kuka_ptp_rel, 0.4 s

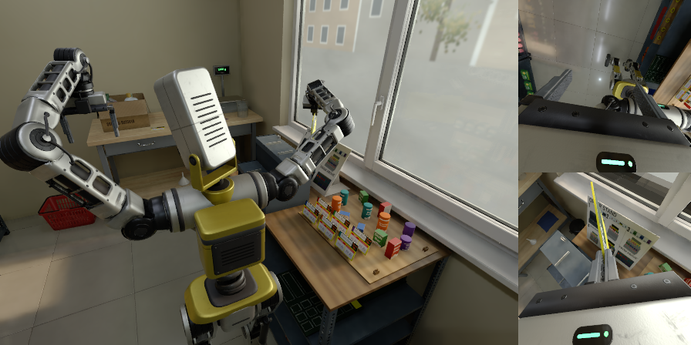R joints -5 125 5 71 -78 59 30, 470 -640 485, 55 -45 -70, -63 -77 0, 3. L joints 8 146 26 86 -29 115 -159, 271 298 584, 0 0 -100, 0 -100 0, 110. Torso joints 469. Base. Camera -637 170 874, 80 -36 -48, -42 -91 0

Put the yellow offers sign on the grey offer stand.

R: PTP_REL {A1 -27.58, A2 2.98, A3 23.21, A4 -24.36, A5 22.08, A6 0.04, A7 -38.49}
R: GRIP(0.0)
SET_base({forward 0.3, left 0.0, turn_left 0.00})
